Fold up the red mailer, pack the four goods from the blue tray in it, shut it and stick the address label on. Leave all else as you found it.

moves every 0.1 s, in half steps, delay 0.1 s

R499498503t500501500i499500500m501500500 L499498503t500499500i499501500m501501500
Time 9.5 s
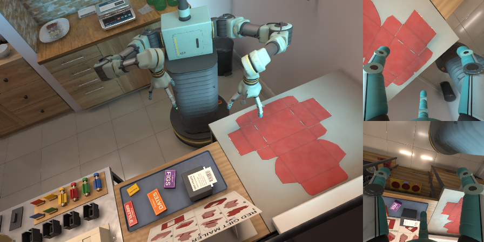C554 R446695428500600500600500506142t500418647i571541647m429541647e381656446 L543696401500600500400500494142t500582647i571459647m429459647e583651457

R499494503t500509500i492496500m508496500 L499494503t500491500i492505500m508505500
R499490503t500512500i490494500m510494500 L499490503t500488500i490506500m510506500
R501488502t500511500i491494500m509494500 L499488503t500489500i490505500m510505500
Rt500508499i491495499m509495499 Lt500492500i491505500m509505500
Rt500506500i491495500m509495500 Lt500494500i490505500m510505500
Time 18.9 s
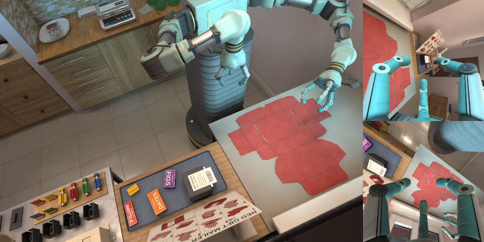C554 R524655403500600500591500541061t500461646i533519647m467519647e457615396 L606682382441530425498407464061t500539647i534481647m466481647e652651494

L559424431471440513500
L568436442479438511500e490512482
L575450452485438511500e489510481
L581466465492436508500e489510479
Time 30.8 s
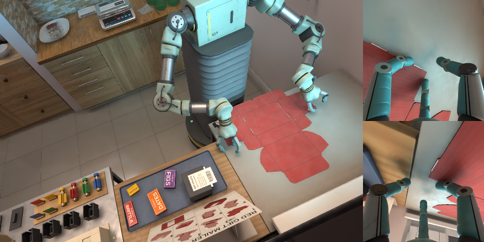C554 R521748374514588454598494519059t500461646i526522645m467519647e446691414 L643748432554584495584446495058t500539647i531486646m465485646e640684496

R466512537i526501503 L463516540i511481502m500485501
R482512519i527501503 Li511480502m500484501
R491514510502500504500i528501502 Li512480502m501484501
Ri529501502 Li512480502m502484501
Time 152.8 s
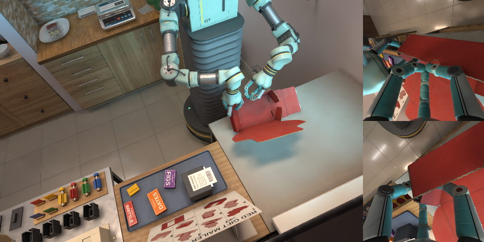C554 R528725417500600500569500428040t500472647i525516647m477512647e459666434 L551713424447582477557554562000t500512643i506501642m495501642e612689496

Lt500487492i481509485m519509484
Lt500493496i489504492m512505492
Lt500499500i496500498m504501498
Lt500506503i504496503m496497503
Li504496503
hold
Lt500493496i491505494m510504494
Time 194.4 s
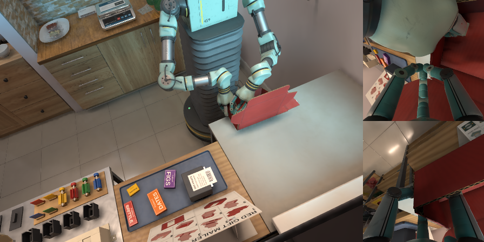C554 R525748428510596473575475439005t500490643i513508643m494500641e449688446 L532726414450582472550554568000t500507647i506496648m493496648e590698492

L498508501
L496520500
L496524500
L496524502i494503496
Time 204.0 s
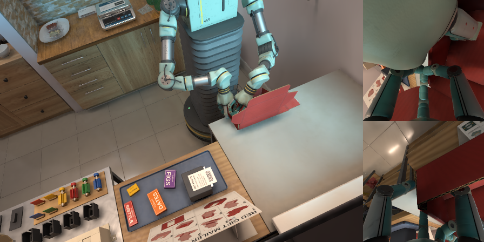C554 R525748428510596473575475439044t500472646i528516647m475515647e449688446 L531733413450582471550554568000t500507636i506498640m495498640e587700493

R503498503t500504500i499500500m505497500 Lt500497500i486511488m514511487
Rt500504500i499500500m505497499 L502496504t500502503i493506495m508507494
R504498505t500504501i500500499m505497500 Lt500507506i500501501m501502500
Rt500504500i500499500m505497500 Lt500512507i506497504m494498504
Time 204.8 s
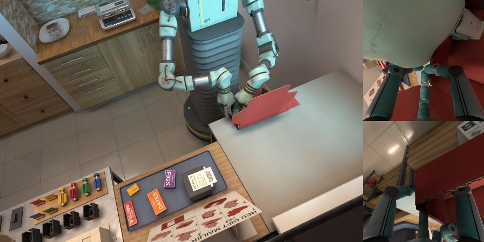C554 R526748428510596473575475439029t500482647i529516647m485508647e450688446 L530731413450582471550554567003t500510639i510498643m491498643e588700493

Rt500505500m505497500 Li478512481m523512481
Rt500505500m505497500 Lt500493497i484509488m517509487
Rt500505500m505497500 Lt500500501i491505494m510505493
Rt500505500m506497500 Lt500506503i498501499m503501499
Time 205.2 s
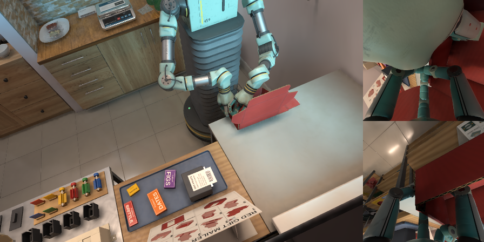C554 R526748428510596473575475439021t500489647i529517647m491505647e450688446 L530732413450582471550554568000t500507638i505499641m494499641e587700493

Rt500505500 Lt500512506i505496504m496497504
Rt500503498i495497498m505497496 Lm496497503
Rt500511493i484490494m515491488 Lt500502501i492504495m508504495
Rt500518487i474485487m524485479 Lt500491495i478512482m522512482
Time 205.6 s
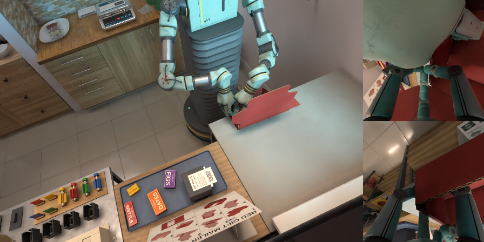C554 R525748428510596473575475439016t500493647i528517647m494504648e450688446 L530731413450582471550554567003t500510640i509496644m491497644e588700493

Rt500521485i472484484m528483475 Lt500486492i473515476m527515476
Rt500522484i477487485m529481472 Li477513480m524513479
Rm529481471 Lt500490494i480511482m521512481
Rt500522484i478487485m530480471 Lt500496498i486508490m515508489
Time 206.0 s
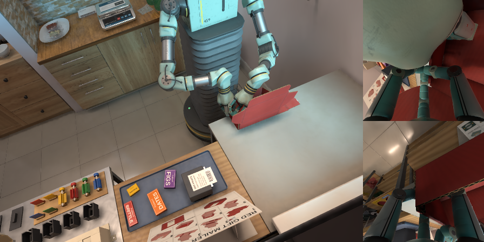C554 R526748428510596473575475439003t500496644i516510642m496505646e450688446 L531732413450582472550554568000t500507638i505498641m495499642e588700493

Lt500502501i493504495m508503495
Lt500509504i501500501m500499501
Lt500511505i505498503m496496503
Lt500507504i500501500m501500500
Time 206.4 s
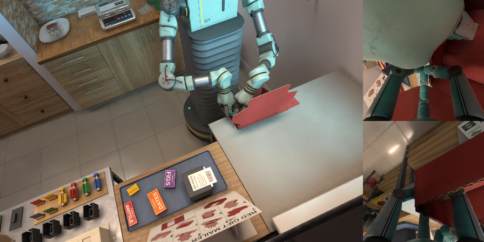C554 R526748428510596472575475439003t500496644i516509642m496504646e450688446 L530732413450582471550554568000t500509639i506498642m494498643e588700493

R501494502 Lt500496498i487508489m514507489
Lt500486493i475514478m526514477
Lt500486493i476513479m524513478
Lt500490495i480511483m520511483
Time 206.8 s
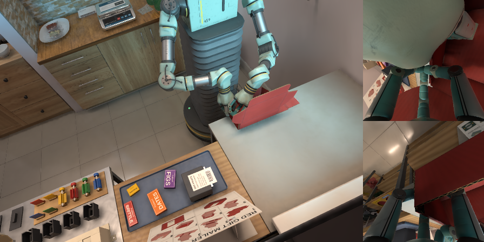C554 R526748428510596472575475439003t500496644i516509642m496504646e450688446 L531732413450582472550554568000t500508638i506499641m495498641e588700493

Lt500497498i487507490m513508490
Lt500503502i494503497m506504497
Lt500509505i501498502m498500502
Lt500511506i505496504m494498503
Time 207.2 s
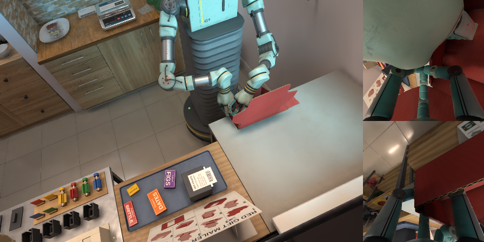C554 R526748428510596473575475439003t500496644i516509642m496504646e450688446 L531732413450582471550554568000t500508639i507499642m495498642e588700493

Lt500502501i493503495m506504495
Lt500492495i480511484m518511483
Lt500487491i474514477m524514477
Lt500489493i477512480m521512480
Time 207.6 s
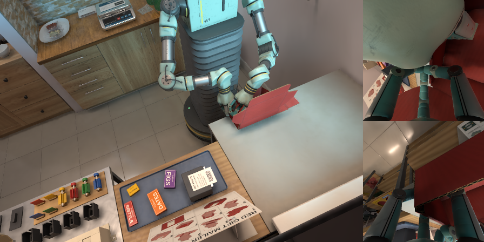C554 R526748428510596472575475439003t500496644i516509642m496504646e450688446 L531732413450582472550554568000t500508638i506499641m495499641e588700493

Lt500494497i483509487m515509487
Lt500501501i490505494m508505494
Lt500507503i498501499m501501499
Lt500512506i505497504m494497504
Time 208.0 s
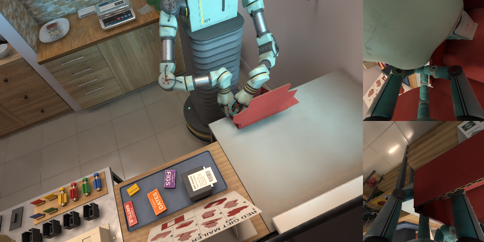C554 R526748428510596472575475439003t500496644i516509642m496504646e450688446 L531732413450582471550554568000t500509638i506499641m494499641e588700493

R501496502 Lt500507504i500500501m500500501
Lt500497498i488507490m513507490
Lt500487492i475514477m525514477
Lm523513479
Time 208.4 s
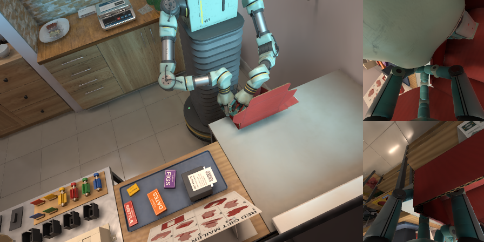C554 R526748428510596473575475439003t500496644i516509642m496504646e450688446 L531732413450582471550554568000t500510639i506499642m493499642e588700493

Lt500491496i481510484m519510484
Lt500497499i488507491m513507491
Lt500503502i495503497m506503497
Lt500509505i503499502m498498502
Lt500511506i506497504m495497504
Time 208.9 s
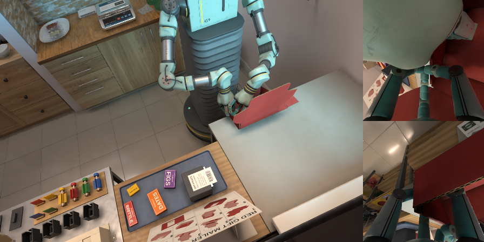C554 R526748428510596472575475439003t500496644i516509642m497504646e450688446 L531732413450582471550554568000t500509638i506499642m494499641e588700493

Lt500508504i501499501m499499501
Lt500497499i487507490m514507490
Lt500487493i474514478m526514478
Lt500486492i476513478m524513478
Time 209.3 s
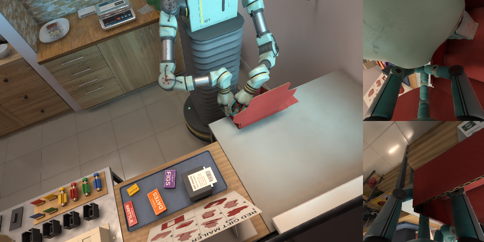C554 R526748428510596472575475439003t500496644i516509642m497504646e450688446 L531732413450582472550554568000t500510638i506499641m494499641e588700493

Lt500489494i479511482m521511482
Lt500496498i486508489m514508489
Lt500502502i493504496m507504496
Lt500508505i501500501m499500501
Lt500511505i505497503m495497503
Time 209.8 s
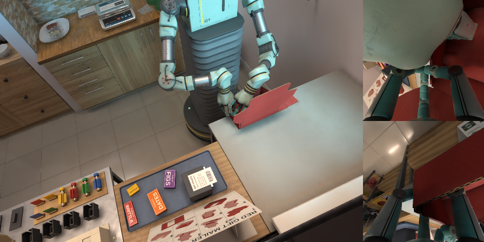C554 R526748428510596472575475439003t500496644i516509642m497504646e450688446 L531732413450582471550554568000t500509639i506499642m494499642e588700493

Lt500503501i495503496m505503496
Lt500493496i483510485m518510485
Lt500486492i475514477m525514477
Li478512480m523513480
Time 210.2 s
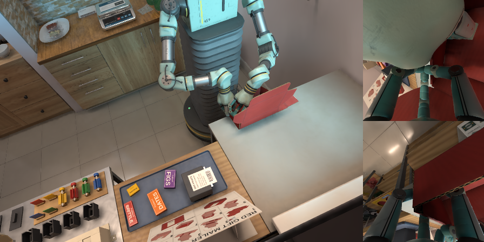C554 R526748428510596472575475439003t500496644i516509642m497504646e450688446 L531732413450582472550554568000t500509638i506500641m494500641e588700493

Lt500493497i483509487m517509487
Lt500499500i490505493m510505493
Lt500505503i497501499m503501499
Lt500511506i505496504m495496504
Lt500511505
Lt500502501i494503496m506503496
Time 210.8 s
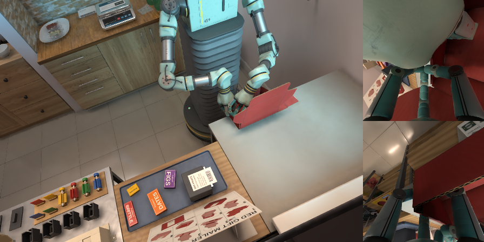C554 R526748428510596473575475439003t500496644i516509642m497504646e450688446 L531732413450582471550554568002t500510639i508497643m492497643e588700493

Lt500491496i480511484m521511484
Lt500485492i473515477m527515476
Li477513480m524513479
Lt500493496i483509486m517509486
Lt500499500i490505493m510506493
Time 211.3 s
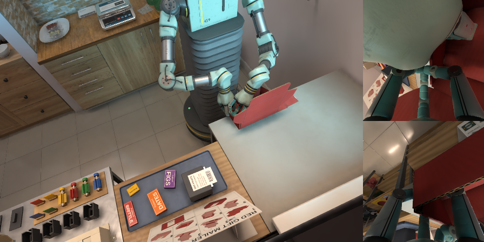C554 R526748428510596472575475439003t500496644i516509642m497504646e450688446 L531732413450582472550554568000t500508638i505499641m495499642e588700493

Lt500505503i498501499m503502499
Lt500511505i505497503m495498503
Li505498503
Lt500501501i493505495m508505494
Lt500490495i479512483m521512482
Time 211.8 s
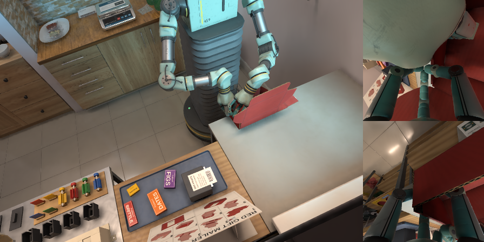C554 R526748428510596473575475439003t500496644i516509642m497504646e450688446 L530732413450582471550554568004t500511639i509497644m491497644e588700493

Lt500485492i473514477m526514477
L501506502t500489494i479511482m521511482
L501510502t500496498i486507490m514507490
L499516503t500502501i493503496m507503496
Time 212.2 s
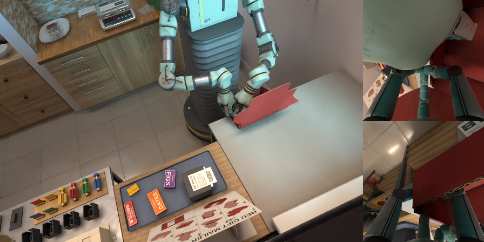C554 R526748428510596472575475439003t500496644i516509642m497504646e450688446 L531732413450582471550554568000t500508638i505499641m495499641e588700493

L501520502t500509505i501499502m499499502
L501526502t500512506i504497503m496497503
L501528502t500504502i493504495m507504495
L501528502t500496497i480511483m519511483
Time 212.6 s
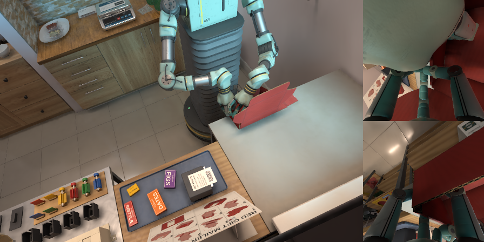C554 R525748428509596472575475439003t500496644i516509642m497504646e450688446 L530733413450582471550554568000t500507637i508496644m492496644e587701493

Lt500493496i475515477m524515477
L503522501i477514479m522514479
Li479514480m521514480
Lt500495498m520514480
